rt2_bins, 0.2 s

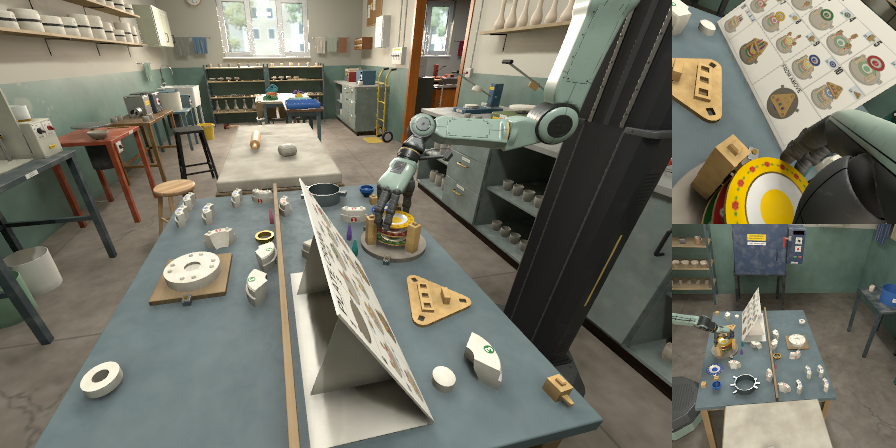R 527 -36 94, 3 0 -100, 80 60 3, 109, tips 19 -9 148, 31 120 150, 8 119 150, -14 51 67. Base. Camera 865 691 501, -19 -86 -48, -98 22 -1

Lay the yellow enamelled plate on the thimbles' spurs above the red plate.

0 128 128 132 128 128 128 0 128 126 127 128 131 128 128 131 128 128 126 134 128 128 128
